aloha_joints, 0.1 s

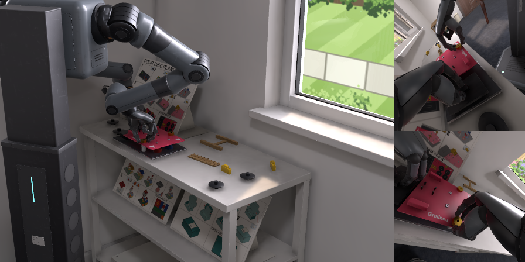R joints 36 50 -101 122 7 -99 148, 338 -157 65, 0 -1 -100, 68 -73 0, 22, tips 16 26 123, 25 66 124, 6 63 124, -14 43 56. L joints 44 16 -60 66 84 -68 -80, 481 -47 47, 0 -1 -100, 52 86 0, 9, tips 17 -33 123, 24 -58 125, 6 -58 125, -14 -43 56. Torso joints 771. Base. Camera -1543 -1036 849, 89 31 -34, 33 -94 0
[0.774, 0.273, -1.039, 1.149, 1.472, -1.196, -1.396, 0.09, 0.017, -0.033, 0.123, 0.024, -0.058, 0.125, 0.006, -0.058, 0.125, -0.014, -0.043, 0.056, 0.630, 0.872, -1.765, 2.137, 0.121, -1.729, 2.577, 0.23, 0.016, 0.026, 0.123, 0.025, 0.066, 0.124, 0.006, 0.063, 0.124, -0.014, 0.043, 0.056, 0.771, 0.000, 0.000, 0.000]

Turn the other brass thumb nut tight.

[0.775, 0.264, -1.041, 1.127, 1.472, -1.192, -1.408, 0.00, 0.019, -0.051, 0.117, 0.024, -0.047, 0.121, 0.006, -0.050, 0.122, -0.013, -0.043, 0.056, 0.746, 1.009, -1.960, 2.173, -0.129, -1.423, 2.324, 0.27, 0.015, 0.024, 0.123, 0.025, 0.068, 0.124, 0.006, 0.065, 0.124, -0.013, 0.043, 0.056, 0.771, 0.000, 0.000, 0.000]
